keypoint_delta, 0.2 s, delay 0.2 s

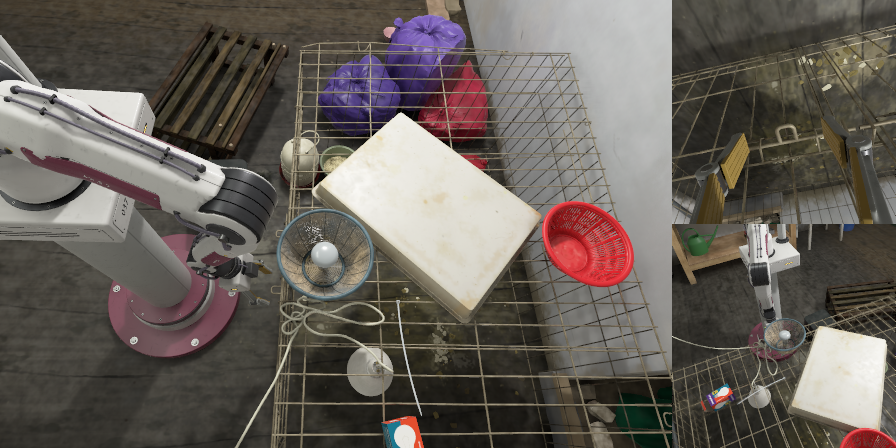R -118 1088 306, 40 91 -1, 2 0 100, 84. Camera 1510, 7 90 43, 100 -8 0

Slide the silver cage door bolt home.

R462435501
